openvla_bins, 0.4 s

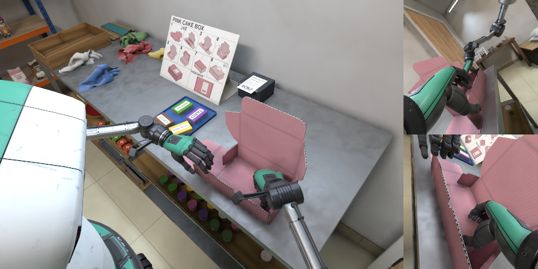R 180 184 769, 10 65 76, -5 -76 65, 47, tips 15 16 124, 21 78 125, 4 78 125, -12 78 121, -28 80 109. L -10 111 788, 61 75 26, -57 20 80, 62, tips 15 -8 125, 21 -85 125, 4 -85 125, -12 -86 121, -28 -88 109. Base. Camera 1510, -10 -70 -71

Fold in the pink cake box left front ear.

128 128 128 128 128 128 124 129 128 127 128 128 128 128 128 128 128 128 128 128 128 128 136 125 133 126 125 125 165 128 128 128 128 128 128 128 128 128 128 128 128 128 128 128 128 128 128
